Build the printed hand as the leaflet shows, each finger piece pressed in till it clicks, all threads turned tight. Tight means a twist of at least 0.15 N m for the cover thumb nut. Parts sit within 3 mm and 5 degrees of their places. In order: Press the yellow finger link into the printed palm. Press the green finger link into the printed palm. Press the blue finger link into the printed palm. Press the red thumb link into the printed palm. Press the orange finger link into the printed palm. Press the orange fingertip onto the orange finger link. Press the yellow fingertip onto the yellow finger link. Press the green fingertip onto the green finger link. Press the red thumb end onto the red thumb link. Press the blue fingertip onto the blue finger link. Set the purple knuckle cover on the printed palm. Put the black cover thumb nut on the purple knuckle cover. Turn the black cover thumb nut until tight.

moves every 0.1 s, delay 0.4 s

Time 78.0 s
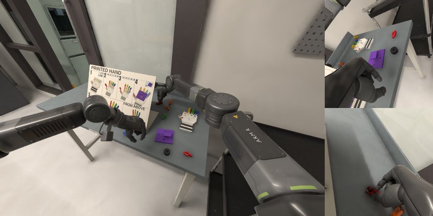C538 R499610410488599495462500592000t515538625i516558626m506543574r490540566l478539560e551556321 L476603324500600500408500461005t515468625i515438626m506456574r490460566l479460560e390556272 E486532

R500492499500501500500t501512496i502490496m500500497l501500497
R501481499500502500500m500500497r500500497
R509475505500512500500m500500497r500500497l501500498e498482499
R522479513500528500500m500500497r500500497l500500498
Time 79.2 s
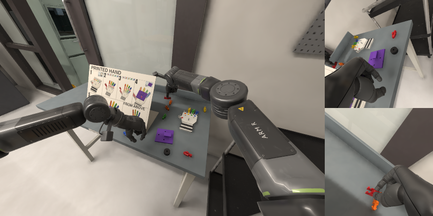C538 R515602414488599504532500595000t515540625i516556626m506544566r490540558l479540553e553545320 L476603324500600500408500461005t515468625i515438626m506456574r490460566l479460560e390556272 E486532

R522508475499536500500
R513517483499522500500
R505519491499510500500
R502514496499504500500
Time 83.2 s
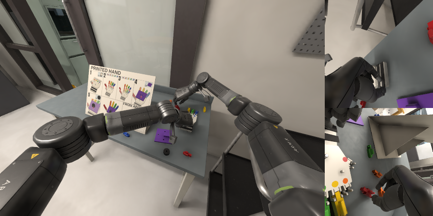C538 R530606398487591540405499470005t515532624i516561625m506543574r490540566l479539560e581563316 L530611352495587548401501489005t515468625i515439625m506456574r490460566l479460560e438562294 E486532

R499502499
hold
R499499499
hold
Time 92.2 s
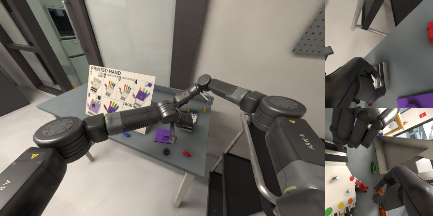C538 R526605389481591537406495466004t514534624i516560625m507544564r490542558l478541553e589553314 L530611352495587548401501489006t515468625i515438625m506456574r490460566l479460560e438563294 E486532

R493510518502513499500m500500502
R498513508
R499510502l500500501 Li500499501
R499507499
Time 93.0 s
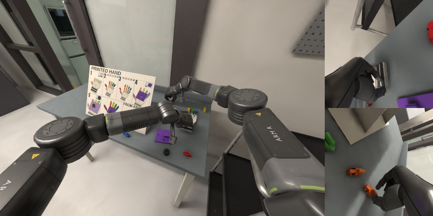C538 R518610413511590542403500526005t515533624i516562626m506543574r490540566l479539559e569552320 L530611352495587548401501489005t515468625i515438626m506456574r490460566l479460560e438563294 E486532

hold
R499498500500501500500t500504500i500495500
hold
R500499499500501500500t500504500i501494500
R500499499t500504500i501494500
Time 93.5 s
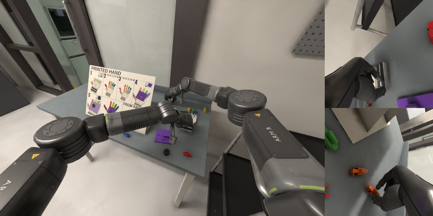C538 R518611412511590542403500526005t515533624i516562626m506543574r490540566l478539559e569552320 L530611352495587548401501489005t515468625i515438625m506456574r490460566l479460560e438563294 E486532

Rt500504500i501494500
Rt500501500i500496499
Rt501505498i501493497m500500499r500500499l501500499
R500498499t501508497i501492496m500500497r500500497l501500497
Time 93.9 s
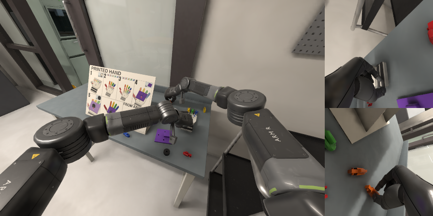C538 R518611413511590542404500527000t515536624i516557626m506543574r490540566l478539559e569552320 L530611352495587548401501489006t515468625i515438625m506456574r490460566l479460560e438563294 E486532

R500489498t501507498i501494498 Li500500501
R502480497t500505499i501495499m500500497r500500497l501500497
R512477489500500501500m500500497r500500497
R523480479500498502500m500500497l500501498e539481488 Li500499500
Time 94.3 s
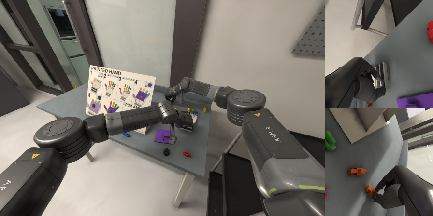C538 R518611413511590542404500527000t515537624i516554626m506543574r490540565l479539559e569552320 L530611352495587548401501489005t515468625i515438625m506456574r490460566l479460560e438563294 E486532

R532487473501497503500r500501498
R534495471501497503500
R534499471500497503500t501506498i501494498 Li500499500
R532500472500496503500t501507498m500501499
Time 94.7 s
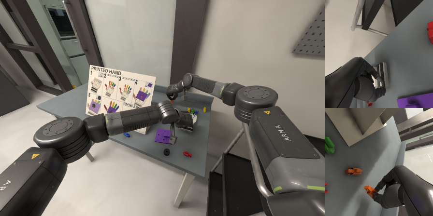C538 R522604410511590542404499527000t515537625i516554626m506543569r490540562l479539555e573548319 L530611352495587548401501489005t515468625i515438626m506456574r490460566l479460560e438563294 E486532

R523504478t501508497i501493497m500501498r500501499l500500499e529504482 Li500499500
R514508486500499501500t501509497i501492497m500501498r500501498l500501498e516504490
R505506494t501508498m500500498r500501498e507504495
Rt500505499i500495499e501503500 Li500499500
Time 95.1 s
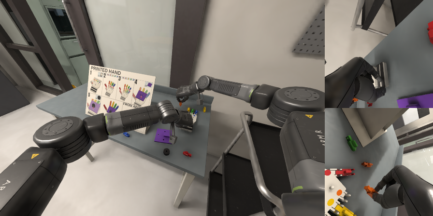C538 R536602398505590544403494522000t515537625i517554626m506543568r490541560l479540554e594544310 L530611352495587548401501489005t515468625i515439626m506456574r490460566l479460560e438562294 E486532

Rm500500501r500500501l501500501
R500498499i501495498
R500499498m500500502l500499502
R500501498499499500500
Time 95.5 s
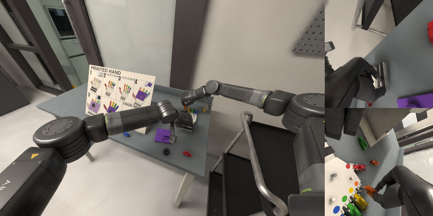C538 R541605393502590544402493520000t515538624i516554626m506544566r490542558l478541553e602546305 L530611352495587548401501489005t515468625i515438625m506456574r490460566l479460560e438563294 E486532

R500504498497498500500
R500505498
R499506497
R499505496
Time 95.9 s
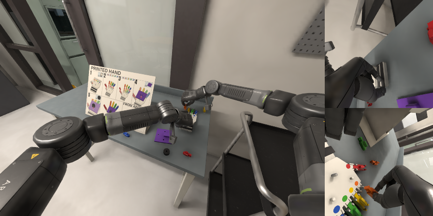C538 R541605393502590544402493520000t515537625i516555626m506544567r490542560l478540554e603546305 L530611352495587548401501489005t515468625i515438625m506456574r490460566l479460560e438563294 E486532

R499505497
R499505498
R499505499
hold
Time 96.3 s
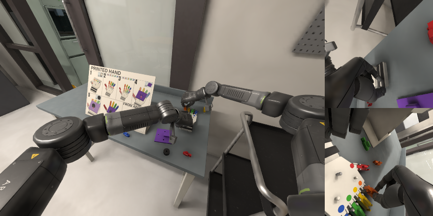C538 R542608393502591541402493519000t515537625i516555626m506544568r490542560l478540555e602547305 L530611352495587548401501489005t515468625i515438625m506456574r490460566l479460560e438563294 E486532

R499500499
hold
Li500500501
R500498499
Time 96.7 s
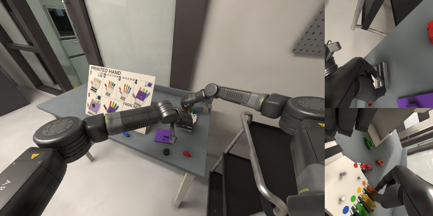C538 R541610392502591541402493519000t515538625i516555626m506544568r490542560l478540555e602549305 L530611352495587548401501489005t515468625i515438625m506456574r490460566l479460560e438563294 E486532

R500493499 Li500499501
R500487499
R499484499
R499485499
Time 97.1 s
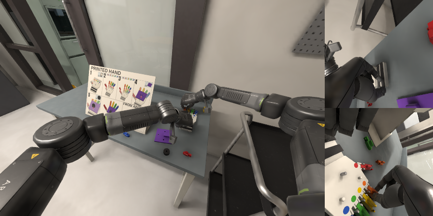C538 R541610392502591541402493519000t515538625i516555626m506544568r490542560l478540555e602549305 L530611352495587548401501489005t515468625i515439625m506456574r490460566l479460560e438563294 E486532

R499491499
Re498495501
hold
Li500498500
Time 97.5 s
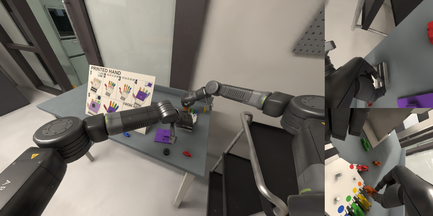C538 R541606392502591541402493519000t515538625i516555626m506544568r490542560l478540555e603547305 L530611352495587548401501489005t515468625i515439626m506456574r490460566l479460560e438562294 E486532

R500499499500500499500
R500500501499501498500
R499502503498502497500
R499503502
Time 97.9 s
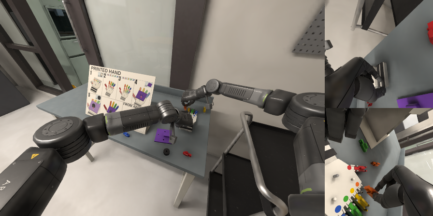C538 R541604392502591542402493519000t515538625i516555626m506544568r490542560l478540555e602545305 L530611352495587548401501489005t515468625i515439626m506456574r490460566l479460560e438563294 E486532

R499503499
R499504497
R499504497
R499504497
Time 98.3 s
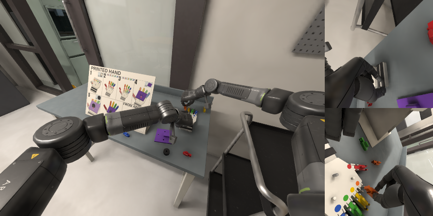C538 R541605393505592540402496520000t515538625i516555626m506544568r490542560l478540555e601545306 L530611352495587548401501489005t515468625i515439625m506456574r490460566l479460560e438563294 E486532

R499505497
R500506498t502505498r500499501l501500500
R500505499
hold
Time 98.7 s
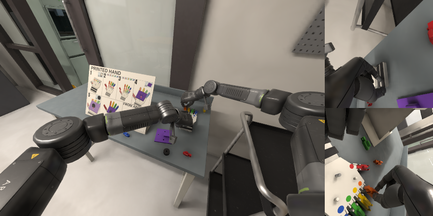C538 R541607393505592540402496521000t515538625i516555626m506544568r490542560l478540555e601545306 L530611352495587548401501489005t515468625i515438625m506456574r490460566l479460560e438563294 E486532

hold
R499499498
hold
hold
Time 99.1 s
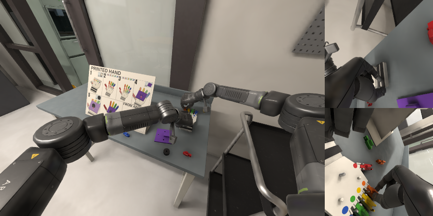C538 R542610392505592540402496521000t515538624i516555626m506544568r490541560l479540555e601547306 L530611352495587548401501489005t515468625i515438625m506456574r490460566l479460560e438563294 E486532

R499502499
R499506499
R499511499
R500518499
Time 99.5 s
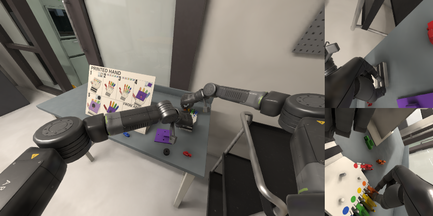C538 R541610392505592540402496521000t515538624i516555626m506544568r490541561l479540555e601547306 L530611352495587548401501489005t515468625i515439625m506456574r490460566l479460560e438563294 E486532

R501518499t502507499i501495499r500500499
R501516499t501507498i501493498m500500499r500501499l500500499
R501509499t501508498i501492498m500500498r500501498l500501498
R501501499t502509497i502491497m500500497r500501498
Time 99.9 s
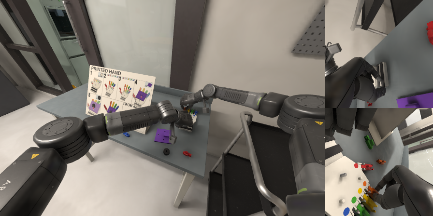C538 R541611393504591541402495521000t515537624i516554625m506544568r490541561l479540555e601548307 L529611353495587548401500489006t515468625i515438626m506456574r490460566l479460560e438563295 E486532

R501496499r499501498l500501498
R500493499m500500498r499501498 Li500499500
R500492498t500509498
R499493498t500508498
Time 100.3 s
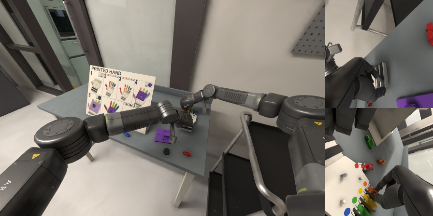C538 R541611393504591541402496521000t514537624i516554626m506544566r490542559l479541553e601548307 L530611353495587548401501489005t515468625i515438625m506456574r490460566l479460560e438563295 E486532

Ri501493497 Li500498501
Rt499505498i500495498m500500501r500500501
R499499499t500504499i500496499r500499501l500500501
R499501499t500501500i500498500r500499500
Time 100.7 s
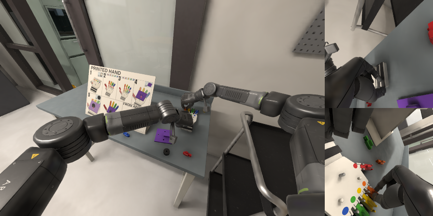C538 R542609392505592540402496521000t515537624i517554626m506544564r490543557l478541552e601547306 L530611352495588548401501489005t515468625i515439625m506456574r490460566l479460560e438563294 E486532

R499502499t500499500i501500500m500500499r500500499l500500499e498498501
R499501499t500499500i500501500m500500499l500500499e498498501
R498498499t500498500i500502500
R495489499500497500500t500498500i500503500
R487481501500493499500t500495500i499507500m500500502r500500501l501500501
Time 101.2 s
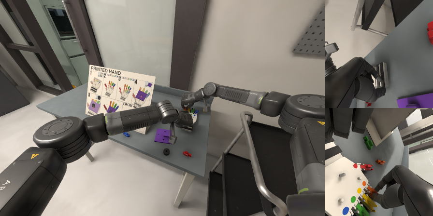C538 R541610392505592540402496521000t515536625i517554626m506544565r490542558l478541552e601547306 L530611352495587548401501489005t515468625i515438625m506456574r490460566l479460560e438562294 E486532

R470483504501481498500t500497499m500498504r500500502l500500503
R454491505502469498500t500499500m500499507r500498506l501498505
R449499506502465498500r500499504l500499503
R451500506502466499500t500501500i499500499m500500505r500500504e436516526
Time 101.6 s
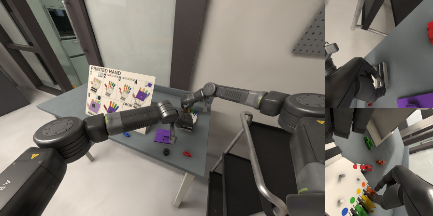C538 R541609392504592540402496519002t515534625i517556626m506544564r490542557l478541552e600546306 L530611352495587548401501489005t515468625i515438625m506456574r490460566l479460560e438563294 E486532

R460505504502473499500m500500502r500500502l501499503e440513519
R474510502502483500500m500500502r500500502e455513511
R487513501501492500500m500501502r500500502
R496511500r500500502l500500502
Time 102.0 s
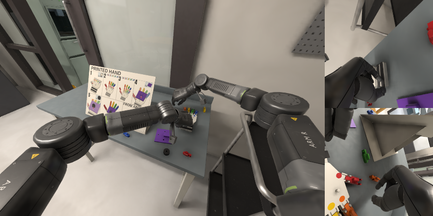C538 R524604395491591541402499482007t515531625i516562626m506543570r490541562l478540556e586551315 L530611352495587548401501489005t515468625i515438626m506456574r490460566l479460560e438563294 E486532

R500508499l500500501
R500504499r500499501
hold
R499500499
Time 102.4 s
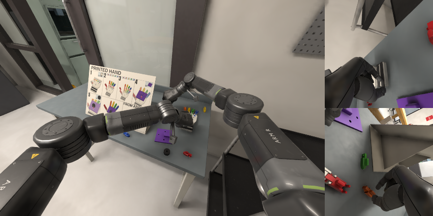C538 R512608396480590538411499455006t515532624i515562625m506543573r490541564l479539559e567556320 L530611352495588548401501489006t515468625i515438626m506456574r490460566l479460560e438562294 E486532

hold
hold
Rt500501500
R500499498t500505500i500496500 Li500499500
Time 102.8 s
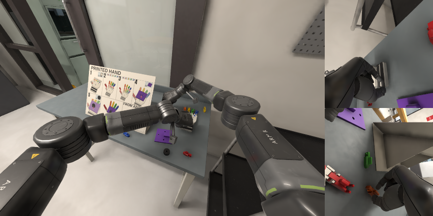C538 R511611396480590539411500455006t515532624i515562625m506544574r490540566l478539560e566558320 L530611352495587548401501489005t515468625i515438625m506456574r490460566l479460560e438562294 E486532

hold
Rt500505500i500496500
Rt500505500i501496500
Rt500505500i501496500
Rt500501500i500498500
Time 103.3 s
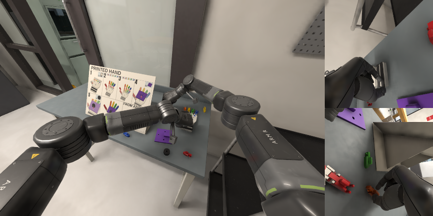C538 R512611396480590539411500455002t515535624i516560625m506544574r490540566l478539560e566558320 L530611352495587548401501489005t515468625i515438625m506456574r490460566l479460560e438562294 E486532

R500497499500501500500t500504498i500496498m500500499r500500499
R500488499t501509496i501492496m500500497r500500497l501500497
R503479499500502500500i501492497
R517476502500510501500m500500497r500500497
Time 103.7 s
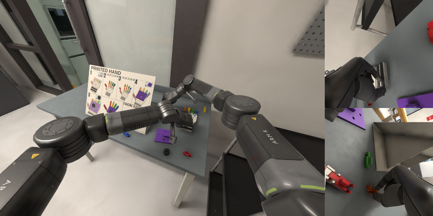C538 R512611396480590539411500455000t515539625i516557626m506544574r490540566l478539560e567558320 L530611352495587548401501489005t515468625i515438625m506456574r490460566l479460560e438562294 E486532

R532481506500519502500m500500497r500500497l501501497e538486491
R541488508500526503500t501507498m500500497e544487488 Li500500501
R543495508499530503500m500500497r500500497l501501498
R544499509499530504500m500500497r500501497l500500498
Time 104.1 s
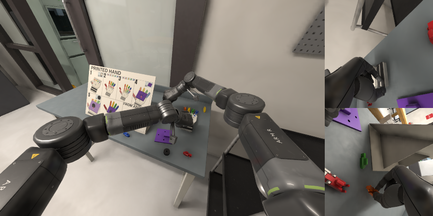C538 R513605396482590539409500458000t515540624i516556625m506544572r490540563l479539557e568555320 L530611352495587548401501489005t515468625i515438625m506456574r490460566l479460560e438562294 E486532

R542500509500527504500
R531505506500519502500m500500497r500501497l500500498
R520508503501511501500e510498495
R508507501501505500500e503499499 Li500498500
